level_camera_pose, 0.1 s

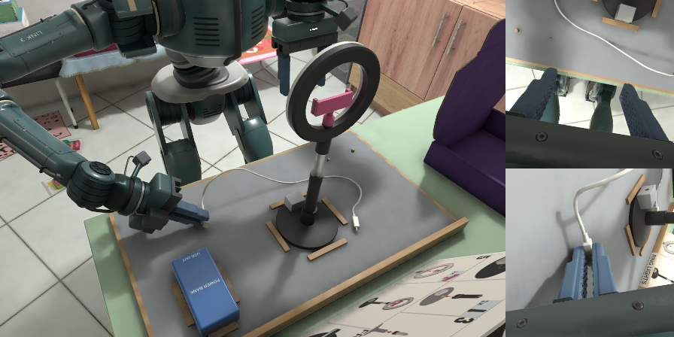R -86 562 447, 79 59 16, 58 -80 11, 8. L 107 363 617, 7 99 -13, -88 0 -47, 71. Base. Camera 598, 2 69 72, 100 -3 0
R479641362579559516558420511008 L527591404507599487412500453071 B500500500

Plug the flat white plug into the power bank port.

R479642362579559517558419512000
